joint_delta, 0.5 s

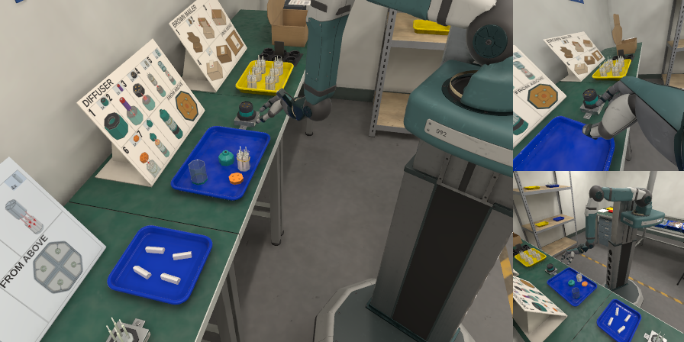R joints 102 77 100 -60 67, -26 -598 96, 42 -70 -58, -86 -51 0, 30, tips 15 16 125, 15 78 125, 6 43 74. Torso joints 833. Base. Camera 746 114 758, -55 -53 -65, -66 75 -5

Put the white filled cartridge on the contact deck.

R491483546471501499t500501500i500499500m500501499 B500500500
